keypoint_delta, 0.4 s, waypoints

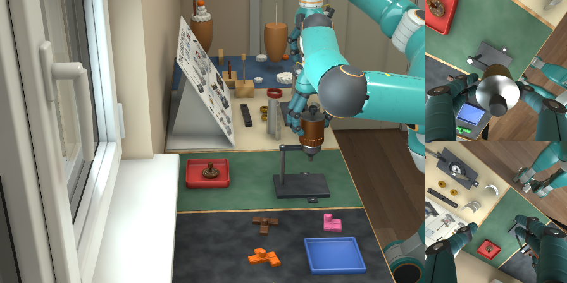R 236 578 1576, -1 100 0, 66 0 -75, 65, tips 0 -41 146, 12 41 147, -12 41 147. L 222 661 1363, 0 100 0, 89 0 45, 60, tips 0 39 145, 12 -38 147, -12 -38 146. Base. Camera 836, -1 46 89, 100 2 0

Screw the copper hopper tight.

R500500500497501504503501497t500500500i500500500m500500500 L499500500448500548554500454t500499500i500500500m500500500
